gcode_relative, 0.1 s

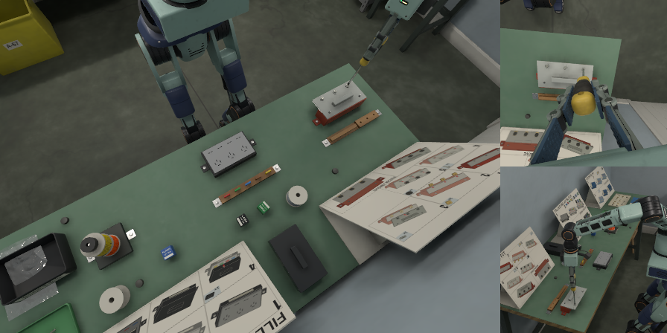R 424 373 213, 0 0 -100, -34 94 0, 31. Base. Camera 681 -218 701, -26 21 -94, 52 85 5

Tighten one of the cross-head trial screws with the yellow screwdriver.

G91 G1 X-0.7 Y0.8 Z0.9 A0.0 B0.0 C9.8 S24.6
